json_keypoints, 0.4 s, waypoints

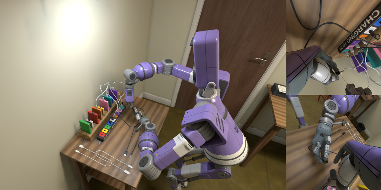R 538 -32 163, 15 -30 -94, -39 86 -33, 10, tips 17 30 106, 17 65 108, 7 44 74, -10 40 66. L 502 -27 124, 73 -55 40, -18 41 89, 3, tips 15 -37 125, 23 -55 125, 6 -55 125, -10 -43 56. Base. Camera 176 797 1049, 24 -71 -66, -92 -38 8
{"right": {"points": [520.1, 3.7, 276.3, 543.4, -45.1, 168.2, 531.7, -19.6, 158.3], "thumb": [17.1, 29.5, 106.0], "index": [17.5, 64.9, 107.7], "middle": [6.6, 43.7, 73.8], "ring": [-9.8, 39.8, 66.0]}, "left": {"points": [413.8, 38.6, 76.2, 499.8, -22.5, 134.5, 503.9, -31.8, 114.3], "thumb": [15.1, -37.2, 124.5], "index": [23.5, -55.2, 125.1], "middle": [5.7, -54.6, 125.3], "ring": [-9.9, -42.7, 55.7]}, "base": [0.0, 0.0, 0.000]}

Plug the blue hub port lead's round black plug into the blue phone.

{"right": {"points": [511.2, -46.2, 270.1, 527.4, -89.8, 158.6, 519.5, -62.7, 150.6], "thumb": [17.0, 29.5, 106.0], "index": [17.1, 64.8, 107.6], "middle": [6.6, 43.8, 74.0], "ring": [-9.8, 39.8, 66.1]}, "left": {"points": [414.7, 32.5, 80.9, 505.0, -24.5, 136.5, 507.9, -33.6, 118.9], "thumb": [15.6, -57.2, 116.9], "index": [21.8, -46.7, 121.9], "middle": [5.2, -44.0, 119.7], "ring": [-9.9, -42.8, 55.6]}}
